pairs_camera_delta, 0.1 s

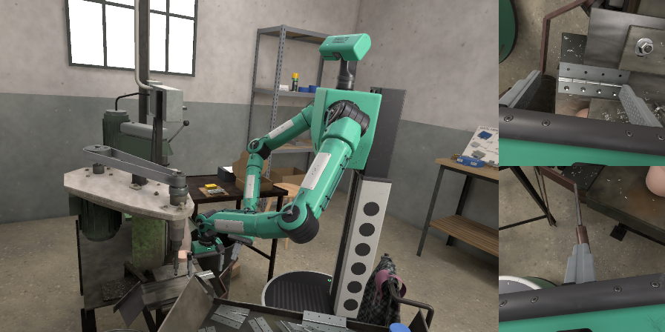R -69 405 1377, -33 84 -43, -92 -19 33, 0. L -169 400 1194, -9 96 27, -89 4 -45, 110. Base. Camera 836, 9 -96 -27

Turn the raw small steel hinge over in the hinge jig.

R: position x=+0 y=+0 z=+0 | L: position x=-1 y=+1 z=+0 rotation rx=+1.5 ry=-2.2 rz=-0.9 | base forward=+0 left=+0 turn_left=+0.0
